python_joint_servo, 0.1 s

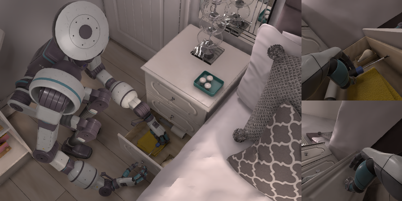R joints 23 10 1 73 -25 62 100, 507 -181 188, 46 89 0, 82 -42 39, 54, tips 21 17 153, 34 91 155, 9 91 154. L joints 31 17 -27 110 1 -36 9, 591 25 192, 23 -12 -97, -88 41 -26, 25, tips 21 -34 153, 33 -78 155, 9 -80 154. Torso joints 87. Base. Camera 793 -895 2018, -15 55 -82, 97 23 -3
right.servo_j([0.402, 0.175, 0.021, 1.272, -0.430, 1.076, 1.749])
right.gripper.move(0.054)
right.move_thumb(0.021, 0.017, 0.153)
right.move_index(0.034, 0.091, 0.155)
right.move_middle(0.009, 0.091, 0.154)
left.servo_j([0.542, 0.295, -0.470, 1.911, 0.016, -0.636, 0.158])
left.gripper.move(0.025)
left.move_thumb(0.021, -0.034, 0.153)
left.move_index(0.033, -0.078, 0.155)
left.move_middle(0.009, -0.080, 0.154)
torso.move(0.087)
base.move(0.000, 0.000, 0.000)

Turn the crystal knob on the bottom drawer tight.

right.servo_j([0.399, 0.201, -0.006, 1.303, -0.395, 1.042, 1.745])
right.gripper.move(0.041)
right.move_thumb(0.022, 0.027, 0.153)
right.move_index(0.034, 0.092, 0.155)
left.servo_j([0.541, 0.296, -0.472, 1.910, 0.017, -0.634, 0.157])
left.gripper.move(0.010)
left.move_thumb(0.025, -0.072, 0.139)
left.move_index(0.031, -0.060, 0.149)
left.move_middle(0.008, -0.063, 0.147)
